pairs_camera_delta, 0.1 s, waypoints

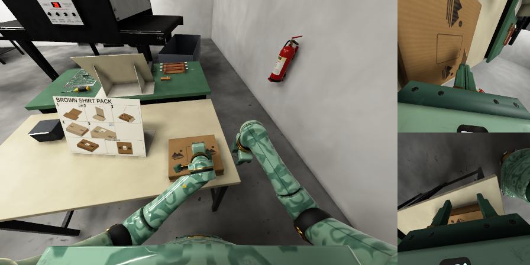R 180 109 615, 1 50 87, -3 87 -50, 60. L -3 76 606, -6 -20 98, -8 -97 -21, 0. Base. Head 0 49. Camera 1424, 0 -66 -75

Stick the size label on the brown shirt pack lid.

R: position x=-15 y=-10 z=+6 grip=-40 | L: position x=-4 y=+5 z=+5 rotation rx=+0.1 ry=+0.0 rz=-0.1 grip=-1 | base forward=+0 left=+0 turn_left=+0.0 | head pan=-0.2 tilt=+0.0
